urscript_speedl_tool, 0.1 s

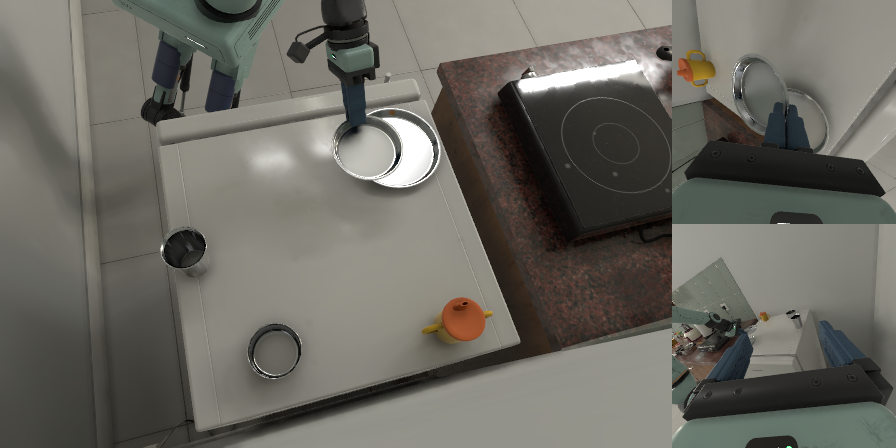R -519 448 691, 58 7 -81, -80 20 -56, 94. L 79 656 469, 19 84 -51, -29 55 79, 7. Camera 768, 6 92 38, 100 -7 0

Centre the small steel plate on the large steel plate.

speedl(in_tool([0.000, 0.000, 0.000, 0.00, 0.00, 0.00]), a=5) # right
rq_move(0) # right
speedl(in_tool([-0.145, 0.105, 0.064, 0.00, -0.20, -0.36]), a=5) # left
rq_move(255) # left
